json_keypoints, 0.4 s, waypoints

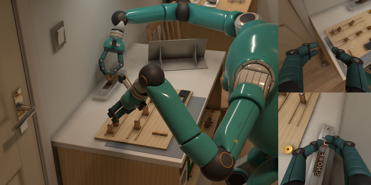R 652 -86 87, 9 62 -78, 95 19 26, 9, tips 0 -13 145, 12 9 145, -12 16 146. L 472 369 179, 50 -36 -79, -58 -81 0, 38, tips 0 28 145, 12 -27 146, -12 -27 146. Base. Camera 119 1546 943, 21 -85 -49, -97 -22 -4
{"right": {"points": [642.0, -161.1, 180.5, 638.7, -89.2, 83.5, 666.0, -83.7, 90.8], "thumb": [0.0, -13.3, 144.6], "index": [11.5, 9.2, 145.4], "middle": [-11.5, 15.9, 146.5]}, "left": {"points": [411.4, 411.8, 273.5, 454.9, 345.5, 179.0, 488.6, 392.3, 179.2], "thumb": [0.0, 28.0, 145.3], "index": [11.5, -26.8, 146.3], "middle": [-11.5, -26.8, 146.3]}, "base": [0.0, 0.0, 0.000]}

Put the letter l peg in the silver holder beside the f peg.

{"right": {"points": [648.1, -171.6, 158.2, 650.0, -99.5, 61.8, 669.0, -95.7, 67.1], "thumb": [0.0, -11.0, 143.9], "index": [11.5, 9.4, 145.5], "middle": [-11.5, 10.3, 144.6]}, "left": {"points": [411.3, 411.9, 274.5, 454.8, 345.3, 180.0, 488.8, 392.5, 180.3], "thumb": [0.0, 27.9, 145.4], "index": [11.5, -26.8, 146.1], "middle": [-11.5, -26.8, 146.1]}, "base": [0.0, 0.1, 0.000]}
